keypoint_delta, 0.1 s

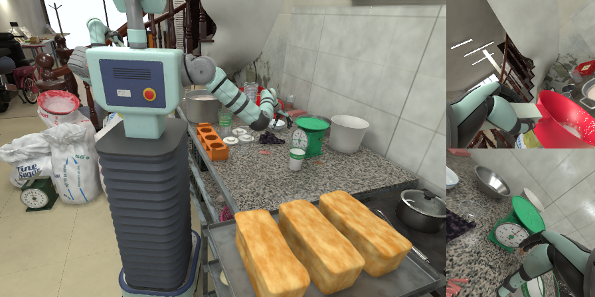R 337 546 1299, 1 100 -1, 99 0 14, 76, tips 13 -8 104, 18 80 105, 4 81 105. L -579 182 1572, 22 86 46, 0 47 -88, 27, tips 13 -18 105, 18 -57 105, 3 -58 105. Base. Camera 731, 1 47 88, 100 -3 0

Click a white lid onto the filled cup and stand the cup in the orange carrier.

R464504544508499494490500512t500504501i500498500m500498500 L500500499500492514500506488t502481495i499514496m500505498 B500500500
